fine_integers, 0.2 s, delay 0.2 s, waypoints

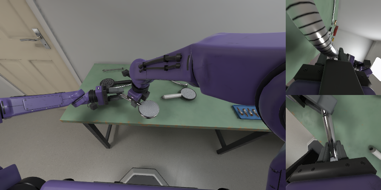R 444 55 99, 11 18 -98, 86 -51 0, 24. L 500 138 96, 30 -95 -13, 14 -9 99, 36. Camera 128 6 522, 65 3 -76, 5 -100 0
44356,5485,9929,-26315,-14992,-2798,2372,50014,13773,9633,16661,3486,1499,3558

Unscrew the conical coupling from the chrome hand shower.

44356,5441,10017,-26289,-14957,-2739,12,50023,14365,9739,16797,3734,1478,0
